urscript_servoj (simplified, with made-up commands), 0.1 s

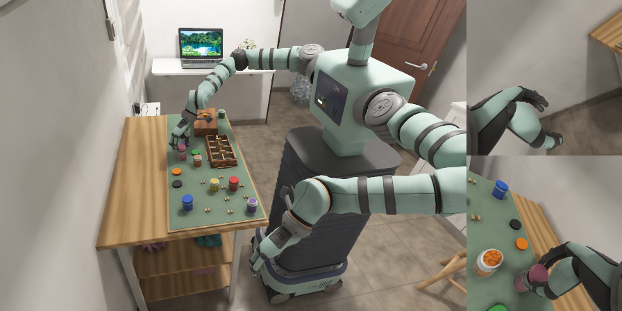R joints 77 51 -84 81 80 -40 37, 609 -154 76, 0 0 -100, 86 51 0, 29, tips 13 19 104, 20 60 105, 6 61 105. L joints 46 102 -60 121 65 -60 99, 442 438 146, 0 -1 -100, -90 -43 0, 50, tips 12 -8 104, 20 -70 105, 5 -70 105. Torso joints 251. Base. Camera 617 729 695, -20 -77 -60, -98 21 6
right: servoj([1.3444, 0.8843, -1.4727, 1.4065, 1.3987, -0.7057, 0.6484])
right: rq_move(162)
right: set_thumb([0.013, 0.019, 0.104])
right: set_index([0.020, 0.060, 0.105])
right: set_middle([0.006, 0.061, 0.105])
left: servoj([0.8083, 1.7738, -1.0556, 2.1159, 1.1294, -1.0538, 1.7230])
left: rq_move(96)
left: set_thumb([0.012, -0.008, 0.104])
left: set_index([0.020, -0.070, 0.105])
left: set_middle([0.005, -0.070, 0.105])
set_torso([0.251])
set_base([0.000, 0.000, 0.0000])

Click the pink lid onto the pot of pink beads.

right: servoj([1.3441, 0.8806, -1.4736, 1.4054, 1.3881, -0.7080, 0.6585])
right: rq_move(210)
right: set_thumb([0.016, 0.049, 0.093])
right: set_index([0.018, 0.043, 0.100])
right: set_middle([0.005, 0.045, 0.099])
left: servoj([0.8085, 1.7729, -1.0556, 2.1149, 1.1299, -1.0539, 1.7222])
left: rq_move(94)
left: set_index([0.020, -0.071, 0.105])
left: set_middle([0.005, -0.071, 0.105])
set_base([0.000, 0.000, -0.0002])
